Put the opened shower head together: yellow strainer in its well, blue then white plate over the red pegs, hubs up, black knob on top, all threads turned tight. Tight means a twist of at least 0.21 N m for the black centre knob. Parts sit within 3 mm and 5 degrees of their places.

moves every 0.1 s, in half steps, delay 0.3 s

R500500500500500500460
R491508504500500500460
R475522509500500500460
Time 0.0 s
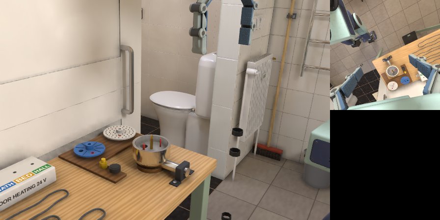C521 R532528406503600499429501429138e614447431

R455540517500500500460
R436556525500500500460
R426566529500500502460
R422568530500500502460
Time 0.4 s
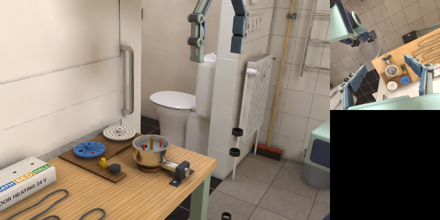C521 R529531408503600499429501429111e611447434

R422568530502498502460
R422566530502498502467
R422566530501500504500
R422566530501500504500
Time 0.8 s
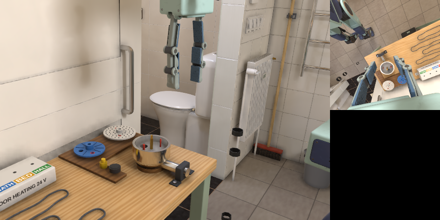C521 R513544414503600499429502429053e593454444

R423566532
R420568530501498504500
R422568530e437562513
R424568530e439568510
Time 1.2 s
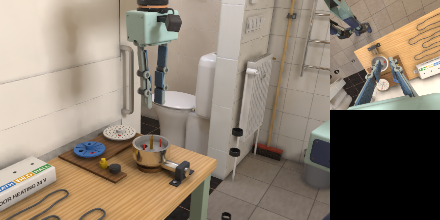C521 R496558420503600499430502429027e575465450

R426572529503500504500e442570504
R432576526
R445580521501498504500
R460580516
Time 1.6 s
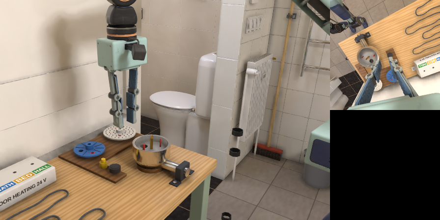C521 R480573427502600499430501429027e560479452

R478566511501500504500
R489546504
R496524501
R500510502
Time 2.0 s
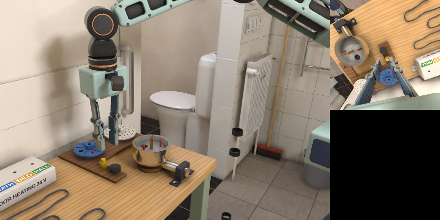C521 R469591431501600500430501428027e550494451

hold
hold
R498500498
R493508497
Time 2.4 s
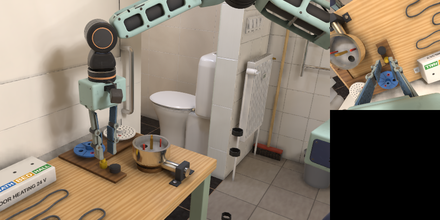C521 R468596431500600500430500428027e548497451

R489518498498500500500
R492522500
R496518501
R500510500
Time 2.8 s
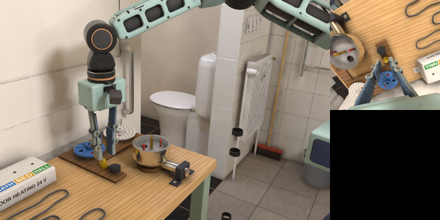C521 R467597431500600500430500428027e548498451

hold
R500500500
R500500500500500500473
hold
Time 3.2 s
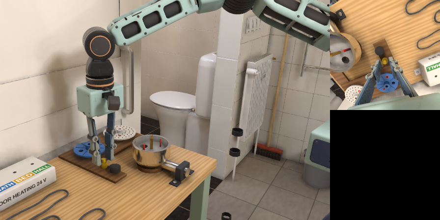C521 R467600431500600499430499429027e546500451

hold
hold
hold
hold
hold
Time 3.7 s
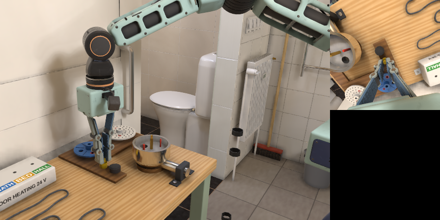C521 R467600431500600499430499429010e546500451

hold
R500478500
R500454500
R504426501500496500500
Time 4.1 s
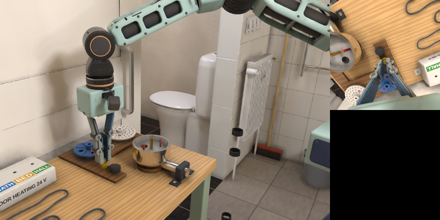C521 R467600431500600499430499429009e546500451

R513416505500494498500e525462511
R543432520500492498500
R574462534498488498500
R592482540498488498500
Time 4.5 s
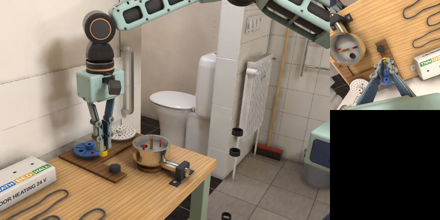C521 R467589431499600499432499427009e549496451

R592496538500488498500
R571514526500488498500
R547528519500490498500
R523536512500492498500
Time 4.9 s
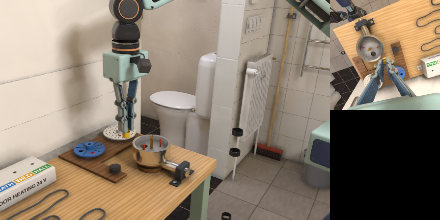C521 R483581438499600499438499422009e561482459

R507534505
R500520500
R500506498
hold
